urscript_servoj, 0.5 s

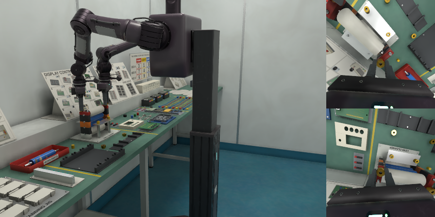R joints 92 24 -110 85 -71 4 135, 516 -109 180, 0 0 -100, -27 96 0, 22. L joints 104 7 -133 75 -53 23 -159, 555 69 181, 0 0 -100, -65 76 0, 22. Torso joints 851. Base. Camera -420 1302 525, 37 -90 -22, -93 -38 -1
servoj([1.6129, 0.4157, -1.9202, 1.4758, -1.2428, 0.0634, 2.3623]) # right
rq_move(204) # right
servoj([1.8153, 0.1163, -2.3186, 1.3049, -0.9209, 0.4063, -2.7697]) # left
rq_move(204) # left
set_torso([0.851])
set_base([0.000, 0.000, 0.0000])

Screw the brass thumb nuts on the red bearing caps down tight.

servoj([1.6203, 0.4141, -1.9303, 1.4786, -1.2369, 0.0707, 2.4660]) # right
rq_move(180) # right
servoj([1.8274, 0.1067, -2.3389, 1.3123, -0.8995, 0.4191, -2.8542]) # left
rq_move(180) # left
set_base([0.000, 0.000, -0.0001])
